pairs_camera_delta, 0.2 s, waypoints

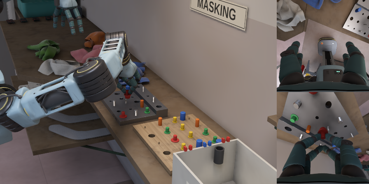R -33 -18 1484, 18 67 72, -92 -15 37, 6, tips 18 -10 131, 19 12 131, -19 4 131, -19 -6 131. L -278 -256 1584, 0 92 40, 67 30 -68, 112, tips 19 66 131, 19 -66 131, -19 -66 131, -19 66 131. Base. Camera 667, 0 -92 -40

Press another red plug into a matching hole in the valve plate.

R: position x=-27 y=-25 z=+62 rotation rx=+0.7 ry=-7.6 rz=-3.3 grip=-6 thumb thumb_x=+0 thumb_y=+11 thumb_z=-5 index index_x=+0 index_y=-17 index_z=-8 middle middle_x=+0 middle_y=-15 middle_z=-8 ring ring_x=+0 ring_y=+14 ring_z=-7 | L: rotation rx=-0.1 ry=+0.0 rz=-0.1 | base forward=+0 left=+0 turn_left=+0.0
